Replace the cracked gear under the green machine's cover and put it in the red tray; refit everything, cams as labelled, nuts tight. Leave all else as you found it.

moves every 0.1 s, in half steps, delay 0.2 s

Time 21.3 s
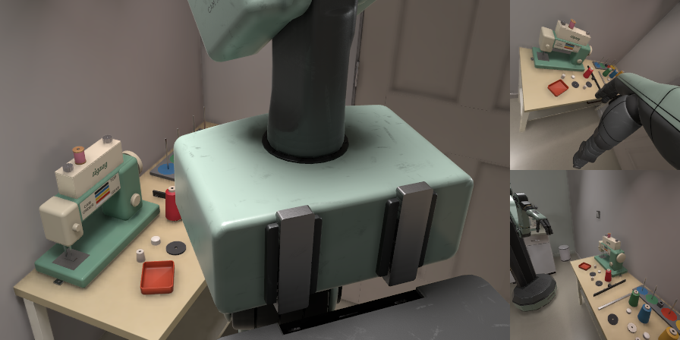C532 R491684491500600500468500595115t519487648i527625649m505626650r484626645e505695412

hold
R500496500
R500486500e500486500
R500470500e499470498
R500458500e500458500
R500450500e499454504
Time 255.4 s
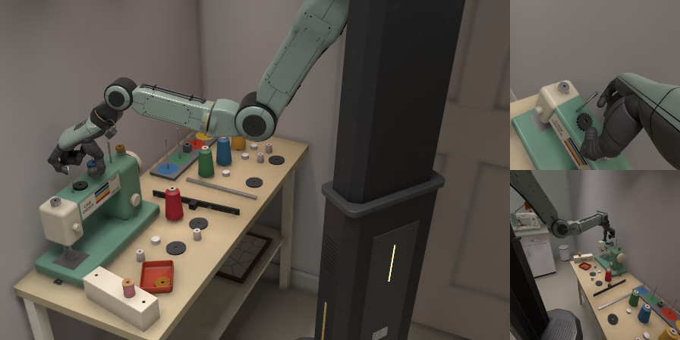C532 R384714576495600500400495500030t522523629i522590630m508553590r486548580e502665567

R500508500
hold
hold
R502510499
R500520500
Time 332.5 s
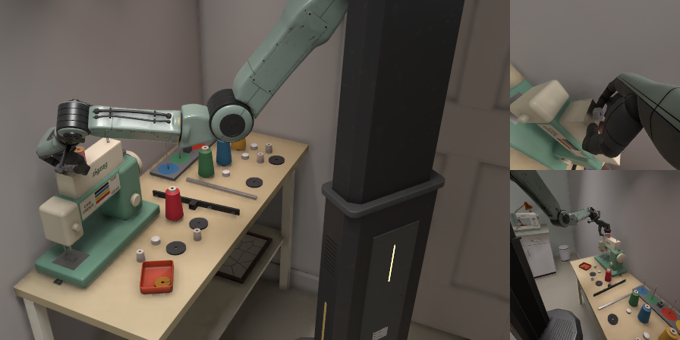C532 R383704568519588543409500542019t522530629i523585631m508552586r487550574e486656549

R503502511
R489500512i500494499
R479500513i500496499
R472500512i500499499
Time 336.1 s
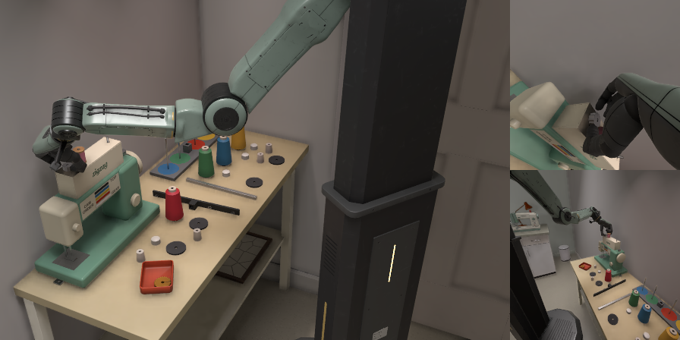C532 R379704570520588543409500542020t520528630i523582630m508552589r487549579e482652549

R491500492t500505497
R514498485t499505498
R534498481t499501500
R542498485t499498502
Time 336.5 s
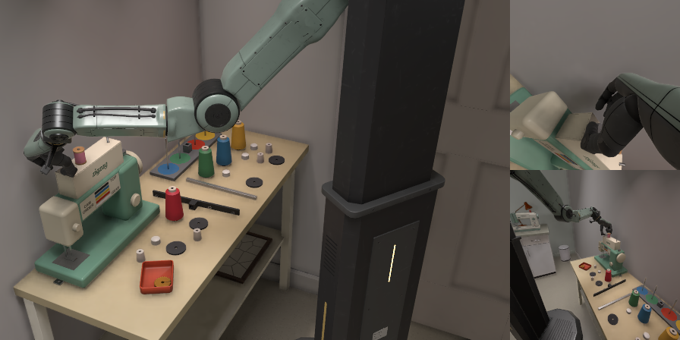C532 R375704567520588543409500542016t524532627i523582630m508552589r487549579e478649548

R532500495t499497502
R515502508
R507502517
R508502521
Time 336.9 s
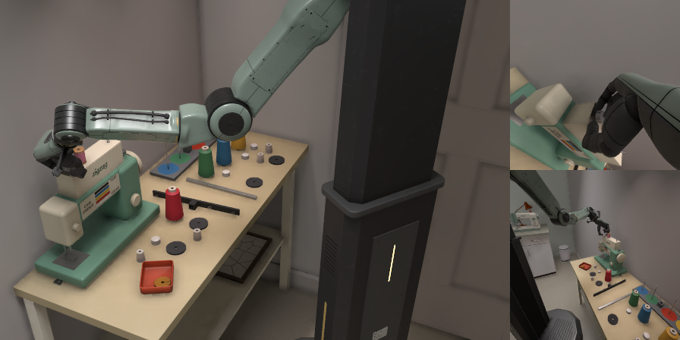C532 R382704564519588543409499542017t523532628i523583631m508552589r487549579e485654547

R513502523i499498500
R515502521
R513500517i500496499
R512502513i500495499
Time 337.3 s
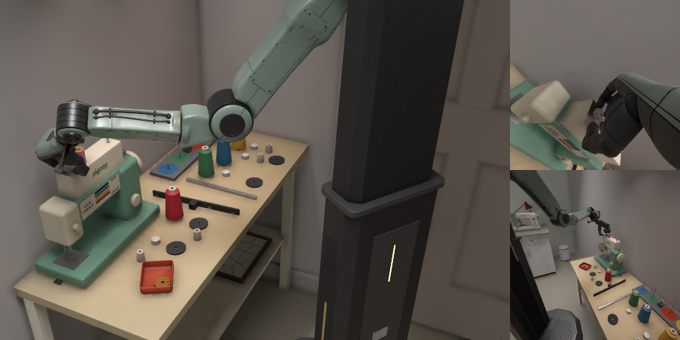C532 R383704568519588543409500542019t523531629i523585631m508552589r487549579e486656549

R503502510i501494499
R488500510
R478500511i500495499
R472500511i500499499
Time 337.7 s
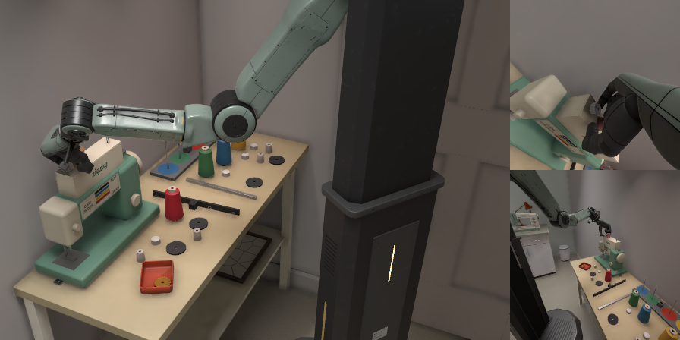C532 R384704571520588543409500542018t523531629i523583631m508552589r487549579e487657550

R475500506i500502500
R487500498
R489498491
R486500488
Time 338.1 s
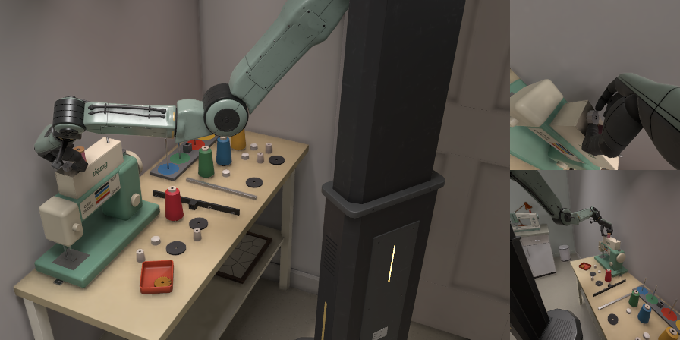C532 R380704572520588543409501542018t521529630i523580630m508552589r487549579e483653550

R481500485t502503498
R477500486
R476500488t503505496
R475498493
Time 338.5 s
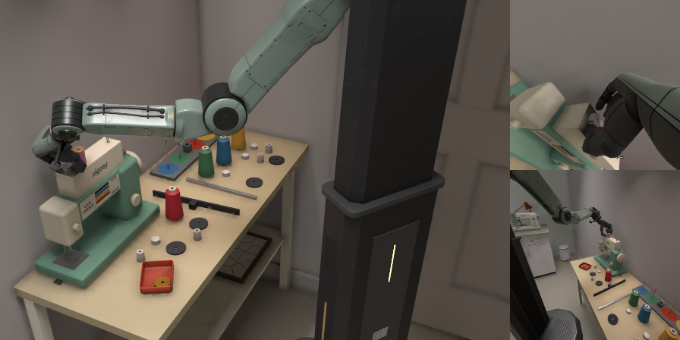C532 R379704570520588543409500542020t521527631i523582630m508552589r487549579e481652549

R491500490t500505497
R514498485t499504498
R534496481t498502500
R540498486t499499501
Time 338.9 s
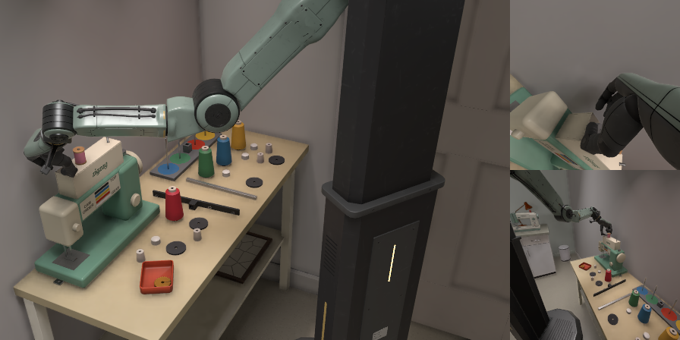C532 R375704567520588543409500542017t524531627i523582630m508552589r487549579e478649548

R529500491t499497502
R511502497
hold
hold
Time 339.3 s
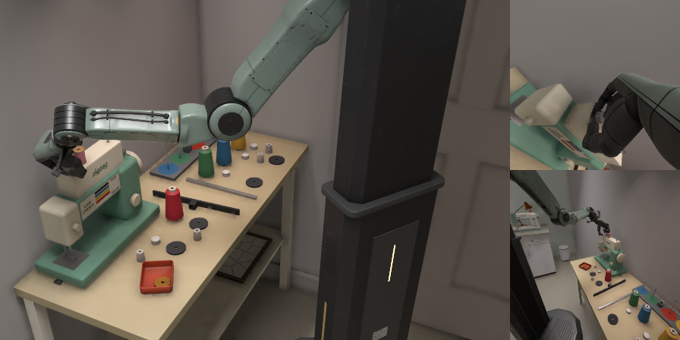C532 R382704564519588543409500542015t523533627i523582630m508552589r487549579e485654547

R503500503
R504498507
R506500513
R508500519i499499500
